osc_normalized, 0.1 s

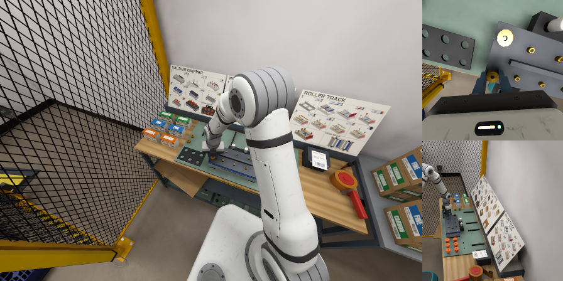R 372 369 882, 0 0 -100, 45 -89 0, 27. Base. Camera -9 184 1574, 55 28 -79, 46 -89 0

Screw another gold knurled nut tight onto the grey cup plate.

[0.000, 0.000, 0.000, 0.002, 0.000, -0.083, 1.00, 0.000, 0.000, 0.000]
